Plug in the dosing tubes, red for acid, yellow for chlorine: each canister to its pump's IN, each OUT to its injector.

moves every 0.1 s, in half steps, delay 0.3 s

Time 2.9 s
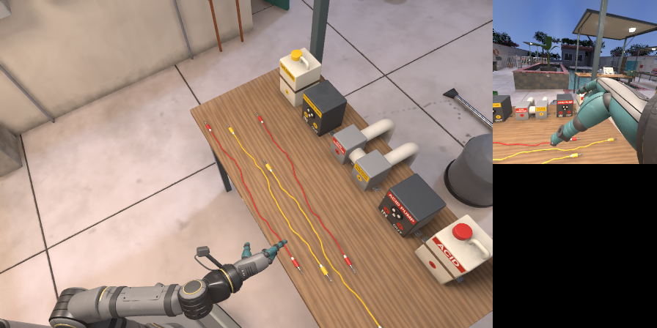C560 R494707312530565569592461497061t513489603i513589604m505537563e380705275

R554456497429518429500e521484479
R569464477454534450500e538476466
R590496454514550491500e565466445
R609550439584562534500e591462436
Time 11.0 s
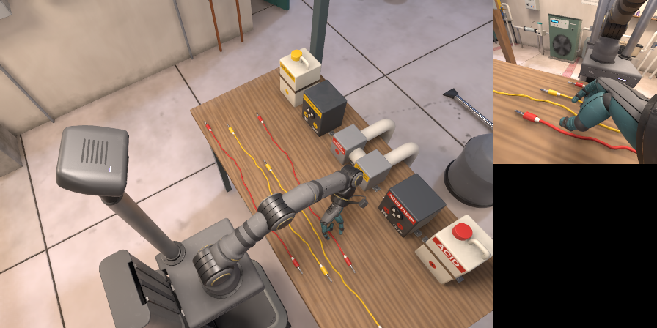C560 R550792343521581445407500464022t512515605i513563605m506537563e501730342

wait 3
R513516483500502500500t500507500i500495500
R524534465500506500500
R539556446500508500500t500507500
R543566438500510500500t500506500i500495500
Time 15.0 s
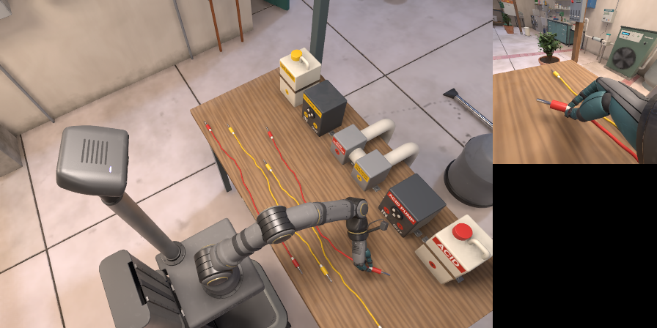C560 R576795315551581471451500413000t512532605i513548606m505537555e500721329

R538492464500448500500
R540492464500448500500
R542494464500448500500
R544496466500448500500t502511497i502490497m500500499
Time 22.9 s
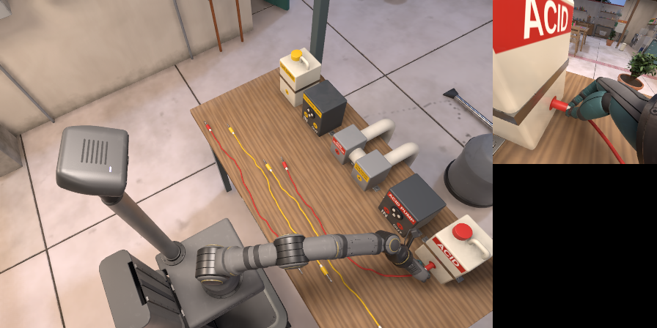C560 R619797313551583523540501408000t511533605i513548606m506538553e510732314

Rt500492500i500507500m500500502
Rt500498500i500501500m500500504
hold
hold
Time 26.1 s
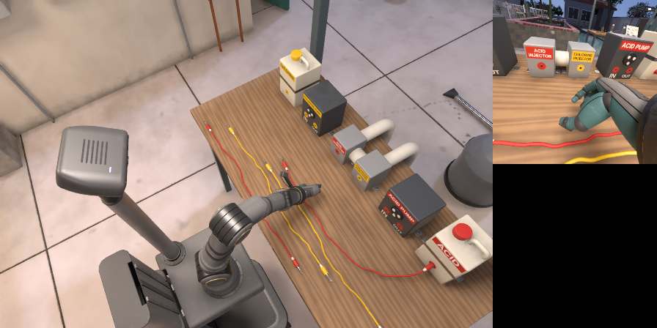C560 R531794394500581558600500500022t513515604i513563605m506537563e472700322

R457544564500484500500
R476534537
hold
hold
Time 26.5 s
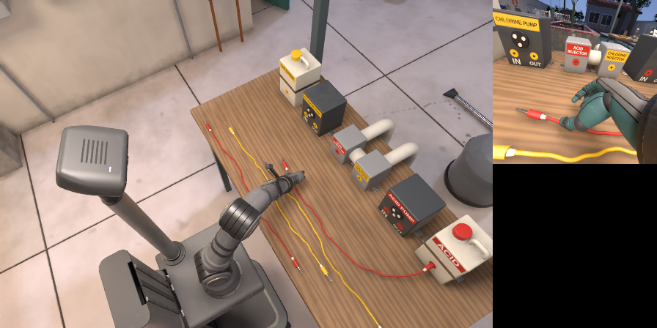C560 R518799410490581558598499517022t513515604i513563605m506537563e478703327

R502500500
hold
hold
hold
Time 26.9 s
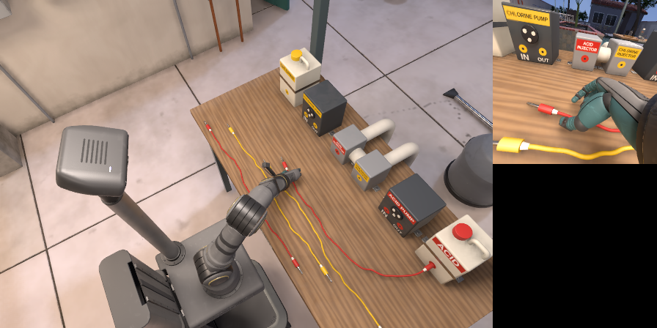C560 R516802413489581557598500520022t513515604i513563605m506537563e482706330

R497510516502502502500t500503500i500498500
R492522534502504502500t500505500i500496500
R488534539t500505500
R488536533t499505500i499496500
R493528520t499504500i499496500
R498514510t500504500i500496500
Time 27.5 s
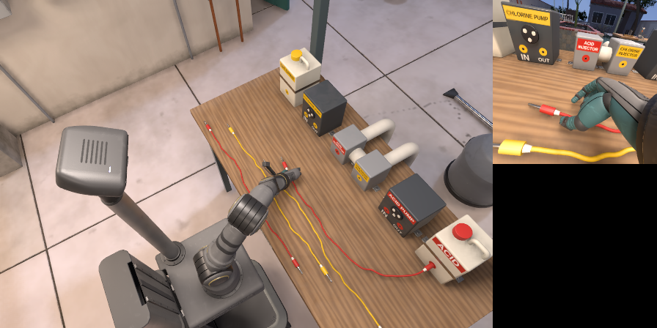C560 R516804415489581558598500519019t513517604i513562605m506537563e483707332

Rt500504500i500495500
Ri500495500
Rt499504500i500495500
Rt499505500i500495500
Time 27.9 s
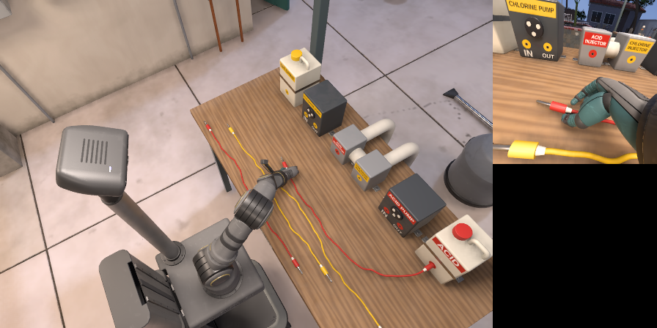C560 R514808420489581558598500518012t513522605i513557605m506537563e486711337

Ri500494500
Rt499505500i500494500
Rt499505500i501493500
Rt499505499i501492499
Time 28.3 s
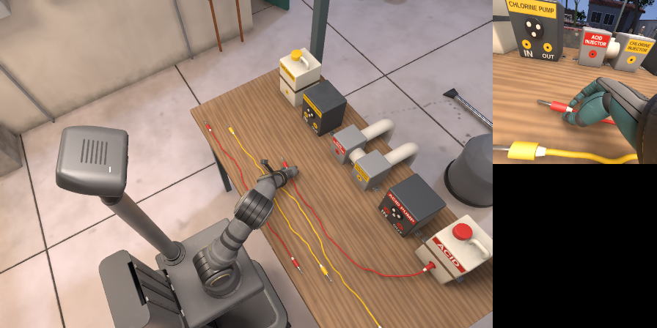C560 R514808420489580558598500518007t513525605i513553606m506537563e486711337

Rt499506500i501491499
Rt500505499m500500499
Rt500510496i502488495m500500498
Rt501518493i504480492m500500497
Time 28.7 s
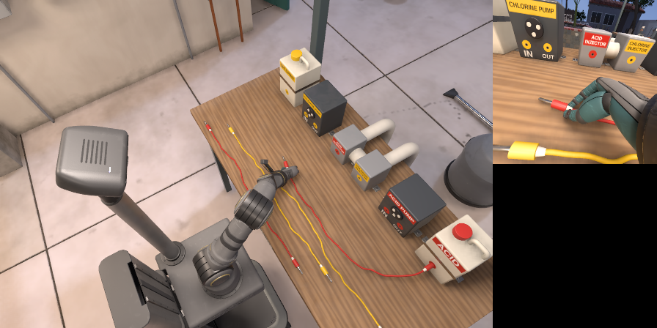C560 R514808420490580558598500518001t513530605i513549607m506537563e486711337

R502488498500502500500
R504458494500504500500t500517494i503482493m500500497
R517436479500512500500t501514496i503485495
R534432454500524500500t500510497i502489496m500500497
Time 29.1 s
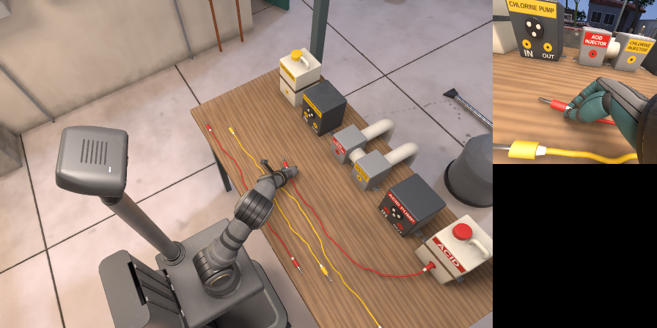C560 R514808420489580558598500518000t514531605i513546606m506537561e486711337

R551446432500536500500t500508498i500491497
R564466419500544500500m500500497
R568482413500548502500
R570490411498550502500
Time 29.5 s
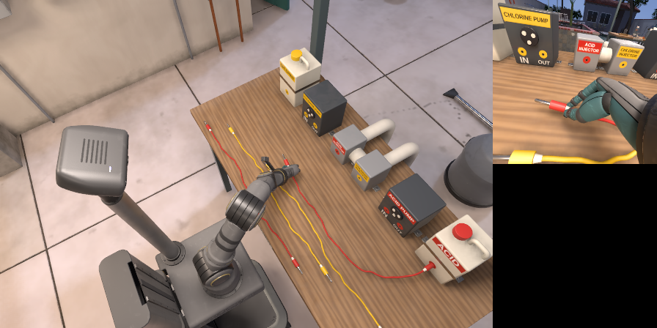C560 R517799416494581559600500510000t513530605i515546606m506537557e477704332

R568492411498550500500
R568492411498550500500
R568494411500550500500
R570494413500550500500
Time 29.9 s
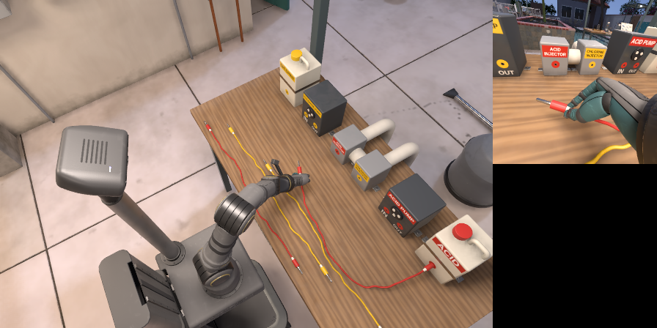C560 R527796403507581559599501487000t512530605i514547606m506537555e474702330

R570494413500550500500
R570494413498550500500
R570494413498548500500m500500501
R570494411498548500500
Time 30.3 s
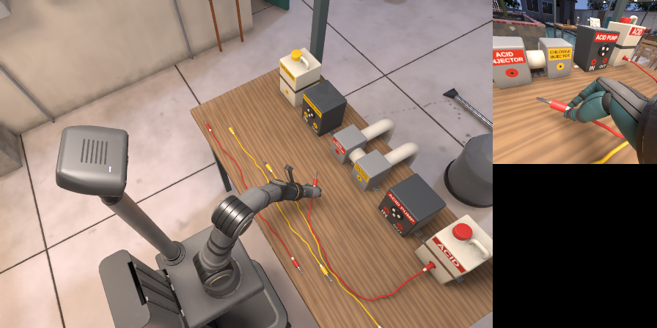C560 R539795389523581554591501460000t512530605i514547606m506537555e473701328

R570494413500548500500
R568494413500550500500
R570494415500550500500
R574494415500550500500e540520494
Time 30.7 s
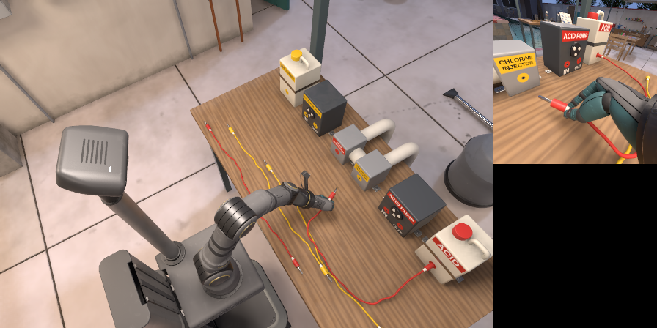C560 R551794375537581545577501436000t513530605i514547606m506537556e475702327

R583502428498548500500
R599514445498544500500
R601526471498534500500t500510497i501490497
R590532494t500511496i501488496m500500499
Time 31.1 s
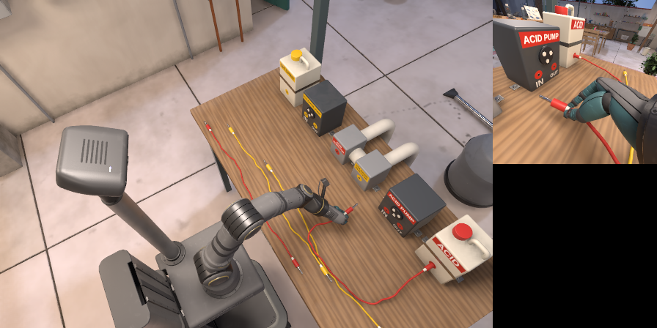C560 R563793360548581534556501417000t513530605i514547606m506537556e480704327

R564528507500510498500t501512496i502487496m500500498
R536516508t501514495i502487495
Rt501515495i502486495m500501498
Rt501516495
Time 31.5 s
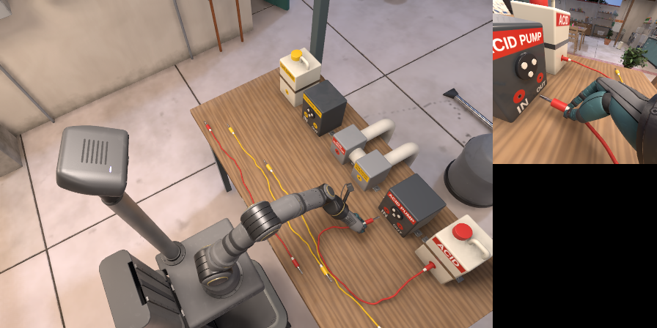C560 R578796354554582522538500407000t513530605i513546606m506537556e492712329

Rt501513496i502490496
Rt500510497i501493498
Rm500499501
Rm500499502
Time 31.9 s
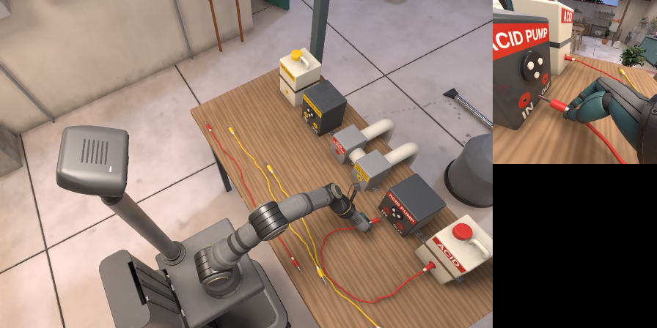C560 R583798355555581521536500407000t513529606i514544606m506538553e495716330

R500500500
hold
hold
hold
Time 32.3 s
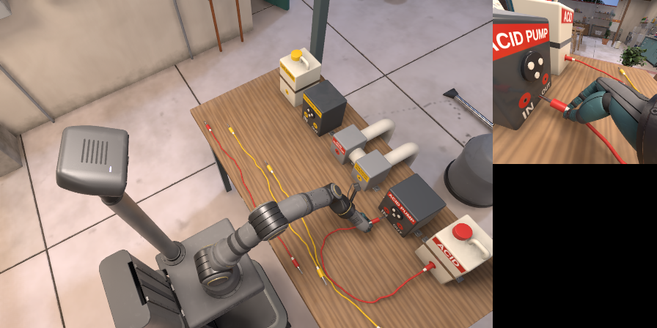C560 R583798355555581521536500407000t513528605i514545606m506537555e495716330

R500498510
R499498520
R497498528
R499500530
R503500522
R509498514
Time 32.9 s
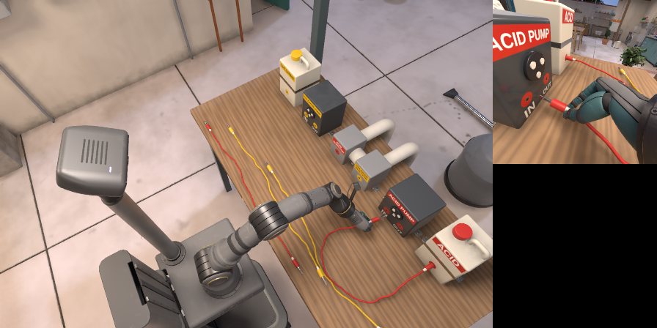C560 R583798356555581521536500407000t513528605i514545606m506537555e495716331

R514498509
R516498507500498502500
R516496501498490506500
R516492493496482510500
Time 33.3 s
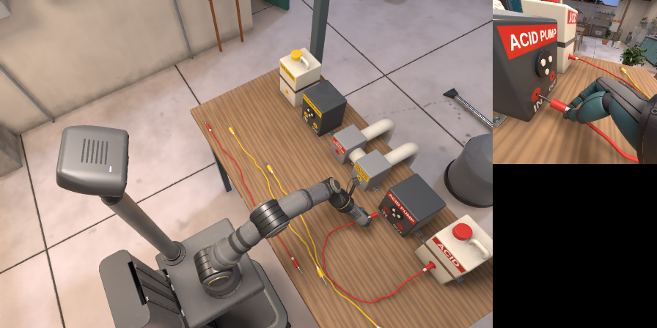C560 R583798360555581521536500407000t513528605i514545606m506537555e496718332

R518490491495480512500
R518490491496482510500
R514492495498488506500
hold
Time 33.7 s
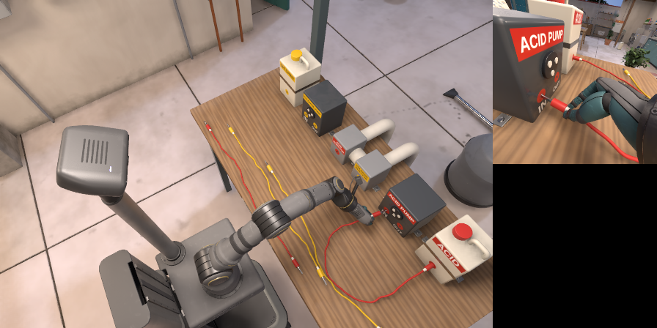C560 R585798361552583522540500408000t513528605i514545606m506537555e497719332

hold
Rt501511497m500500501
Rt501512497i502490497
Rt501513496i502489496m500500499
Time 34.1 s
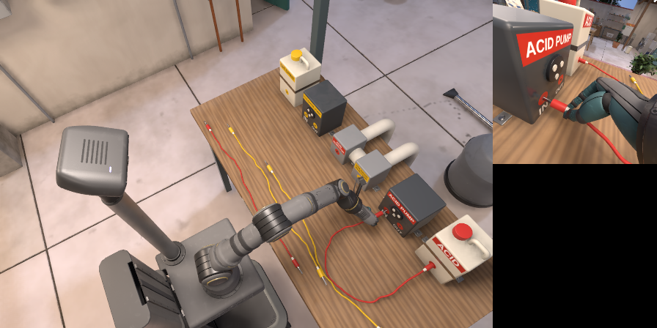C560 R587797360546585525547500412000t513529605i514545606m506537555e498718329

Rt501514496i502488496
Rt501515495i502487495m500500498
Rt501516495i502486495m500501498
R502502500
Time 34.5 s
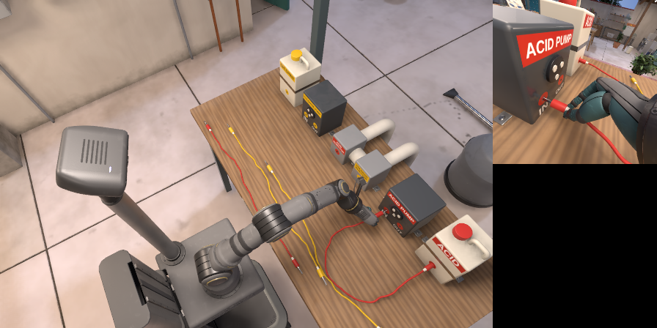C560 R587797360546585525548500412000t513529605i514545606m506537555e498718329

R506502504
R514504511
R517504513
hold
hold
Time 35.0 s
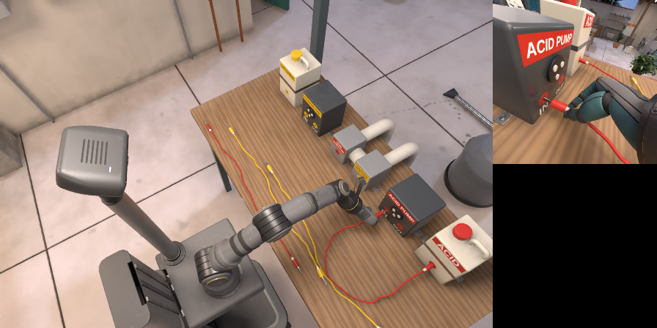C560 R588797360546585525547500412000t512529605i514545606m506538553e498718329

hold
hold
hold
R508500506t503521492i504480491
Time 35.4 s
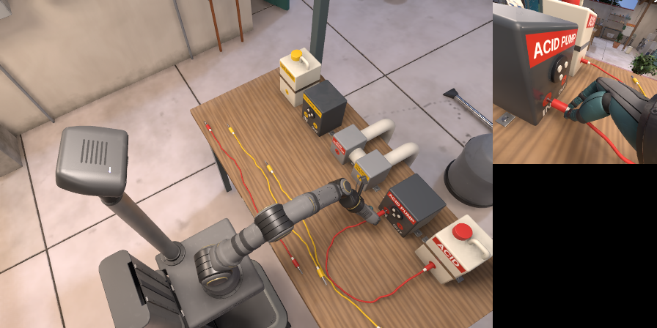C560 R589797361546585525547500412000t512530605i514545606m506538553e499720330

R510500508t504526489i505476488
R513502513
R515502515i505475488
R517502519
R521502521
R523502523
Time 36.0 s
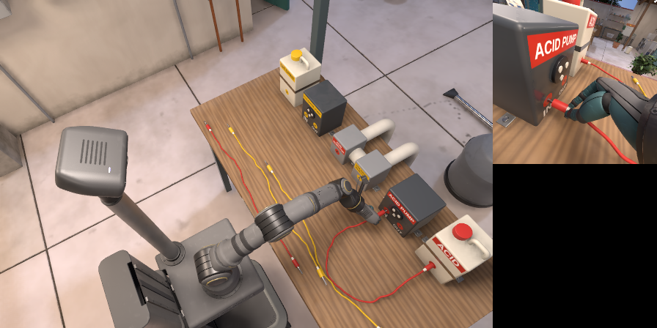C560 R590797361546585524547500412000t511531605i514546606m506538553e499721330

R525504521
R521502519
R521502519
hold
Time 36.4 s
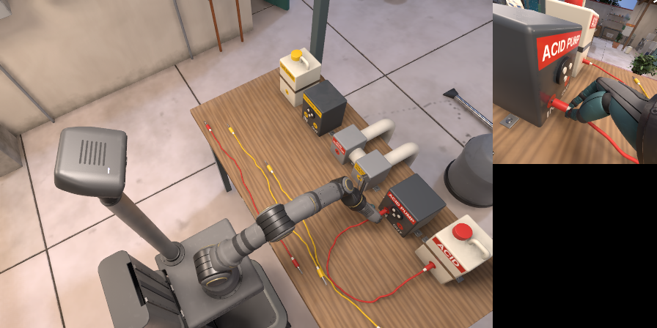C560 R592797362546585524547500412000t511532605i513547606m506538553e501723331

hold
R513504513
R508504506
R502502500
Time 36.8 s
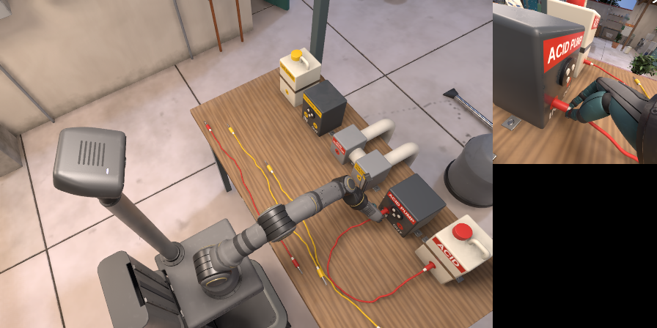C560 R592797363546586524546500411000t510532605i513547606m506538553e502724332

R498502496
R498502496
hold
hold
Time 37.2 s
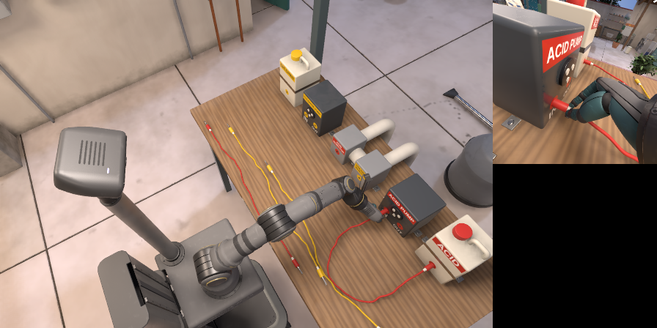C560 R592797362546585524547500412000t511532605i513547606m506538553e501723331

hold
Ri505475488
Rt502515494i503484493m500499502
Rt501498499i500503499m500499506
Rt501486499i499516499m500500506
Rt500484500i499518499m500500505
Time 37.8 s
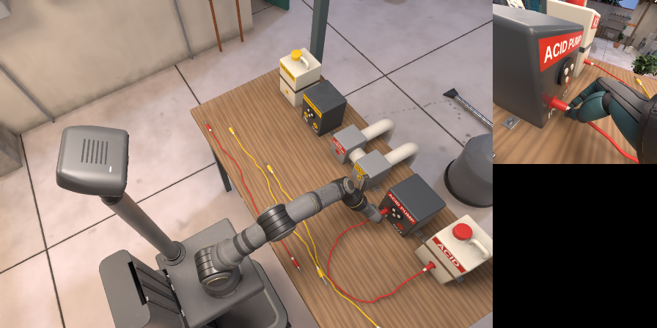C560 R592797362546585525547500412000t512531605i513546606m506538553e500722331

Rt500485499i499516499m500501503
Rt500493500i500507500
Rt500498500i500501500m500499503
hold
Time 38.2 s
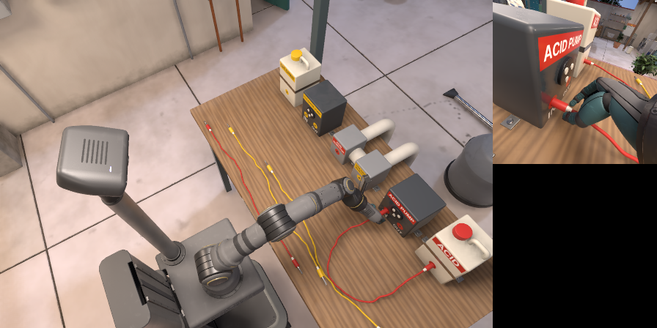C560 R592798362546585525547500412013t513522604i513557605m506537559e500722331

Rt500501500
R498494496
R485474487500496500500
R471452473500492500500
R460446452502478500500
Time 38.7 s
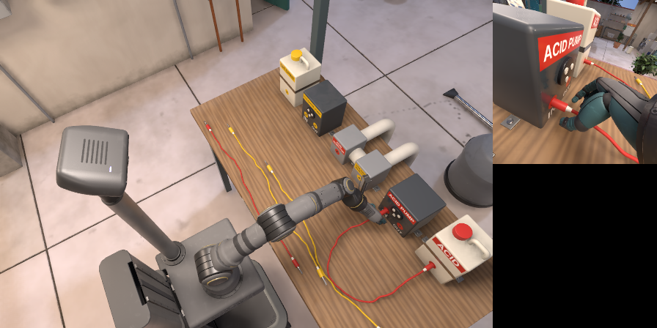C560 R592798362546585525548500412022t513515604i513563605m506536563e500722331

R455456432502466500500
R458478422502456500500
R462494422502450500500
R468504424504450500500
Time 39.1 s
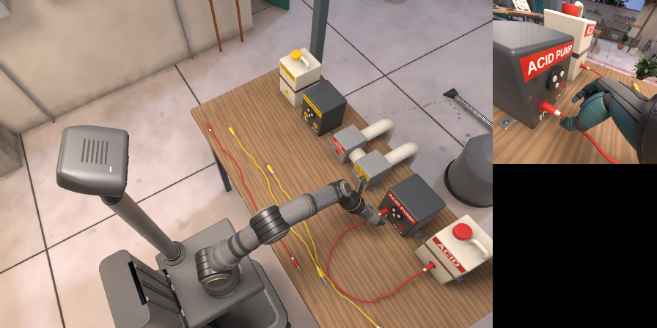C560 R588791358544585529554501416022t513515604i513563605m506536563e496716327

R469508426504448500500
R469510426504450500500
R469512428504450502500
R467514428502450502500
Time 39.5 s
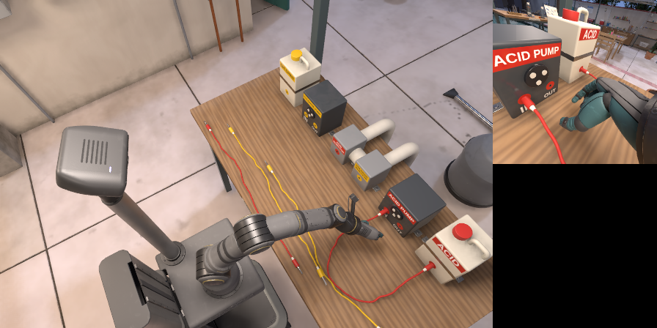C560 R581789345536584541574501433022t513515604i513563605m506536563e486706318

R469514430502450502500
R473508429502450500500
R475500429504450498500
R476500425504450496500
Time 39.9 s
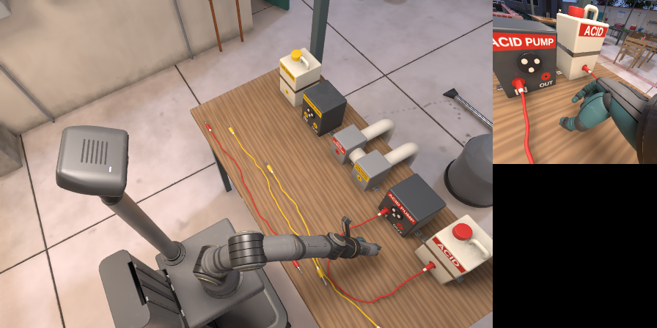C560 R576792334522584550590503457022t513515604i513563605m506536563e482704307

R476502425504450496500
R476506425504450496500
R473506427504450498500
R473508427504450498500
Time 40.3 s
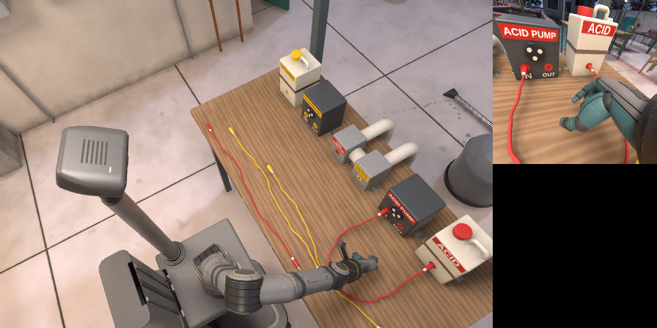C560 R571793323507583556599503484022t513515604i513563605m506536563e480709285

R473508429504450500500
R471510433504450500500
R467512438502450500500
R464514458502456500500
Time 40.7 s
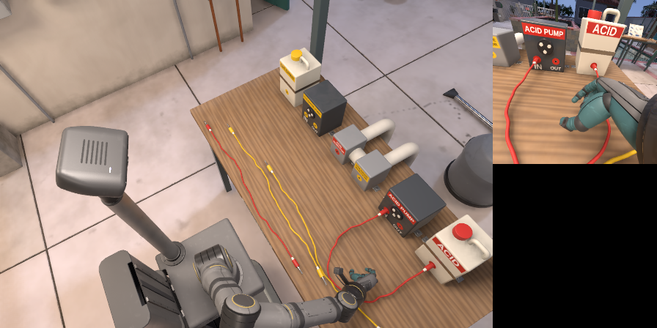C560 R566794311492581557599501512022t513515604i513563605m506536563e477717271

R465514480502464500500
R472510495502478500500
R484506501
hold
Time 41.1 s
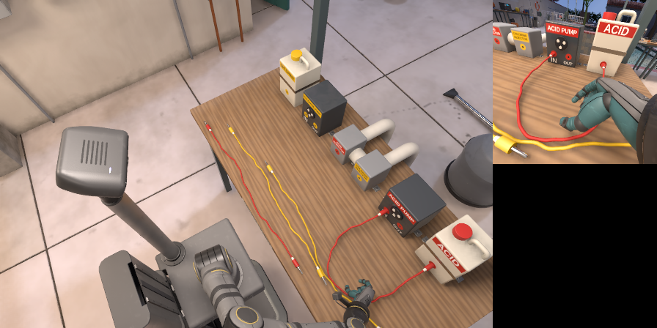C560 R560796302477581555593500538022t513515604i513563605m506536563e477724265

R500500502500498500500
hold
hold
B500501500
B500506500
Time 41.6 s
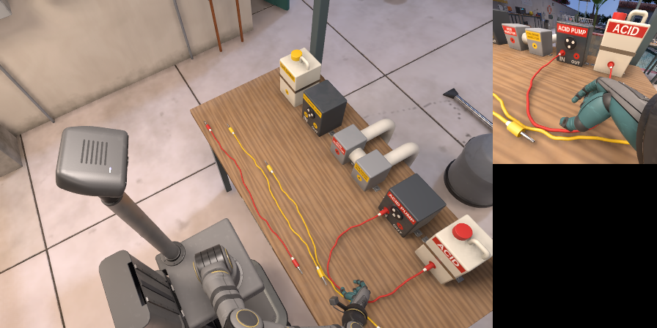C560 R557797302474580553590500545022t513515604i513563605m506536563e477726264

R500500502 B501515500
B501525500
B502534500
B502542500
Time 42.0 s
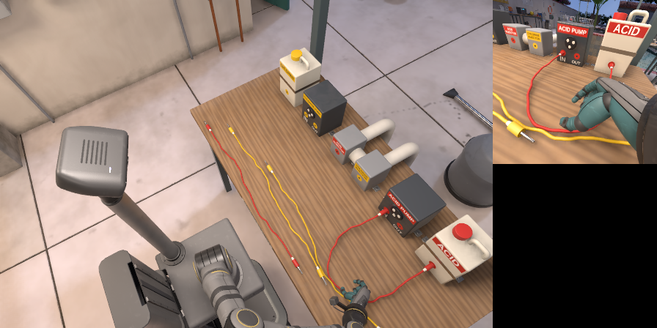C560 R557797302473580553589500545022t513515604i513563605m506536563e477726265

B503549500
B503555500
B503561501
B503565501
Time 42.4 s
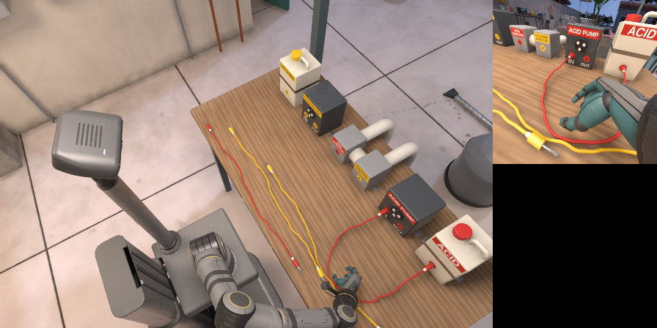C560 R551797315473580553589500545022t513515604i513563605m506536563e471726277

B503568500
B504570500
B504572500
B504571500
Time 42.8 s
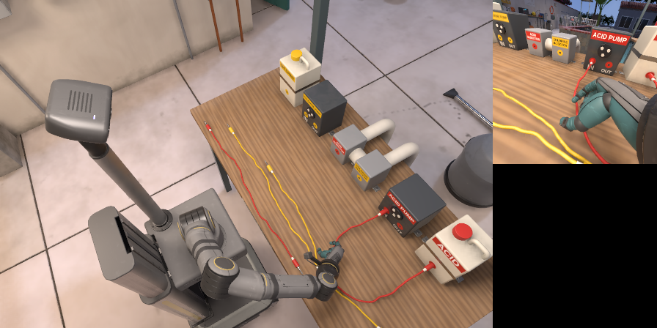C560 R540797338473580553589500545022t513515604i513563605m506536563e460726300

B503569500
B503566501
B503562501
B503557500
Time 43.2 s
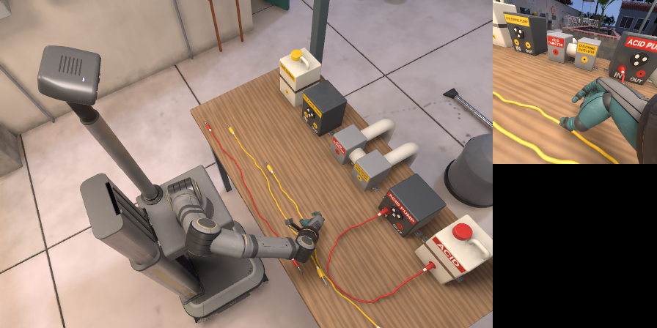C560 R527797366473580553589500545022t513515604i513563605m506536563e447726327

B503551500
B502544500
B502537500
B501528500
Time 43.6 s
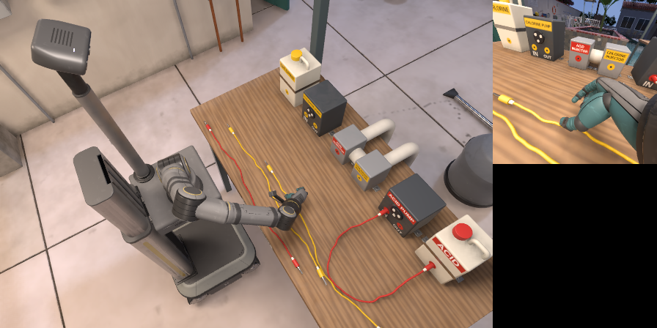C560 R516797390473581553589500545022t513515604i513563605m506536563e436726352

B501519500
B501509500
hold
hold
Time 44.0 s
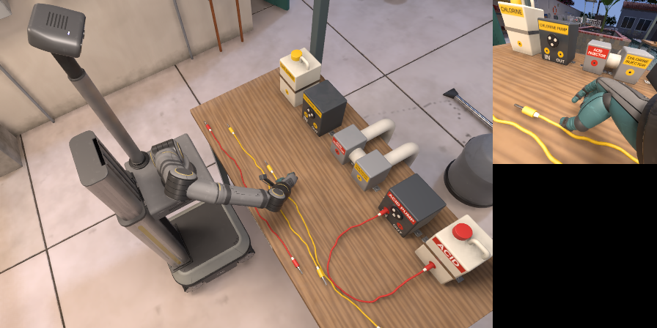C560 R509797405473581553589500545022t513515604i513563605m506536563e429726366

hold
hold
R500502504
R491514512
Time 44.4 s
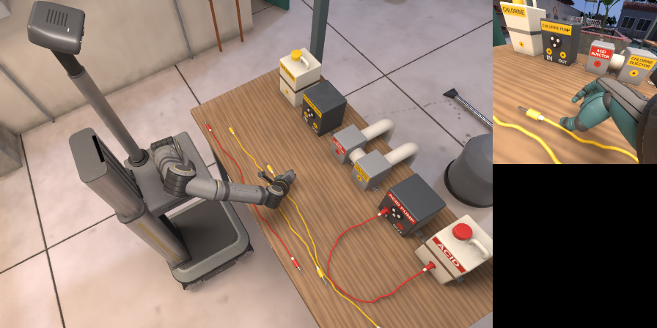C560 R508797407473580553589500545022t513515604i513563605m506536563e428726369

R483526523
R479532529
R479532529
R485522519
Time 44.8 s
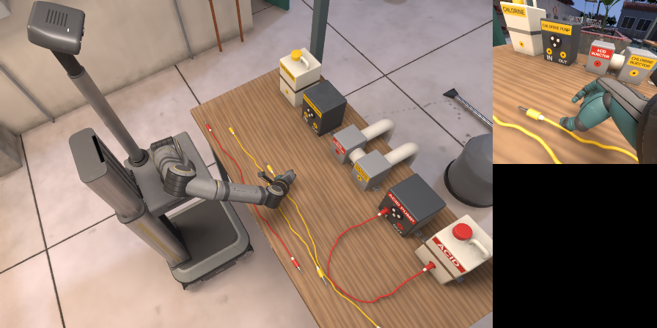C560 R507798407473580553589500545022t513515604i513563605m506536563e428726368

hold
hold
R500500502
hold
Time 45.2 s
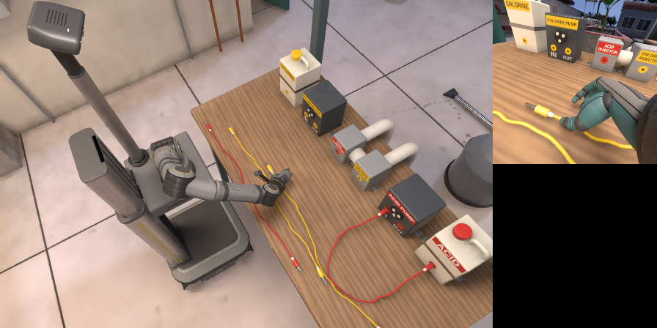C560 R504802411473580553589500545022t513515604i513563605m506536563e427727368

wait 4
R502500502
hold
hold
hold
R487508511498510500500t500502500i500498500
R475516523498518500500t500505500i500495500
R469528531498522500500
